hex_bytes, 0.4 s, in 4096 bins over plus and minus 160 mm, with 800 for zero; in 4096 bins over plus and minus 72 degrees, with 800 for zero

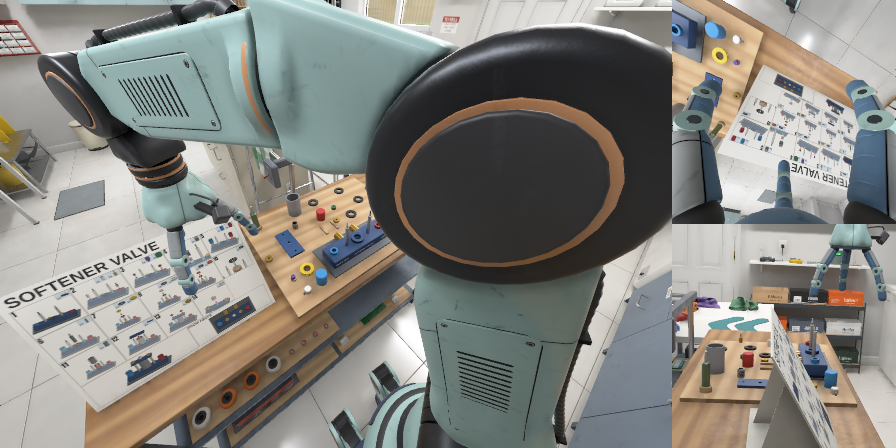R -233 315 266, 0 100 0, -84 0 -55, 142, tips 0 -82 147, 71 41 147, -71 41 147. Base. Camera 634, 0 69 72, 100 0 0

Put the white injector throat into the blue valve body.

800800800800800800000800800800800800800800800800AA14C082C
